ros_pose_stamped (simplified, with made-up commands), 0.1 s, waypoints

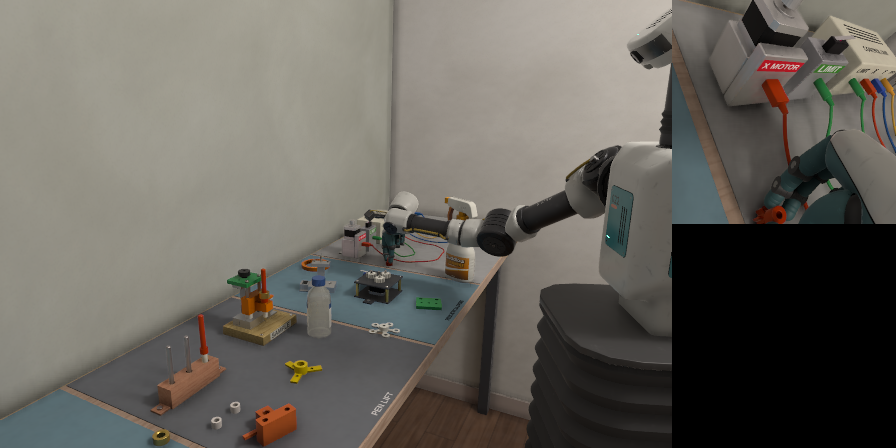R 471 -692 27, -1 0 -100, 26 -96 -1, 7, tips 15 34 124, 24 57 126, 6 55 125, -10 41 60, -21 40 54. Base. Camera 447 878 567, 12 -96 -26, -99 -12 -1
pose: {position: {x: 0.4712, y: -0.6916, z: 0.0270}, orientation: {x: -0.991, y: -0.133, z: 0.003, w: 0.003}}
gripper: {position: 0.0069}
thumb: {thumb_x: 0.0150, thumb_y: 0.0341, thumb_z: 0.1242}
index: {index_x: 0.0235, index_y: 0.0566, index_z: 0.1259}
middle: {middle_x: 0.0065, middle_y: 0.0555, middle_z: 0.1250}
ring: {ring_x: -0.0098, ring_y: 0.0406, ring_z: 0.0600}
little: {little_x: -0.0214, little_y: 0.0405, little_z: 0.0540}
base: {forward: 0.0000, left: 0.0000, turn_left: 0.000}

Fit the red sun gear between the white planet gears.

pose: {position: {x: 0.4785, y: -0.6866, z: 0.0964}, orientation: {x: -0.980, y: -0.200, z: 0.001, w: 0.004}}
gripper: {position: 0.0000}
thumb: {thumb_x: 0.0152, thumb_y: 0.0388, thumb_z: 0.1229}
index: {index_x: 0.0229, index_y: 0.0527, index_z: 0.1242}
middle: {middle_x: 0.0063, middle_y: 0.0536, middle_z: 0.1241}
ring: {ring_x: -0.0099, ring_y: 0.0412, ring_z: 0.0595}
little: {little_x: -0.0212, little_y: 0.0408, little_z: 0.0538}
base: {forward: -0.0005, left: -0.0004, turn_left: -0.001}
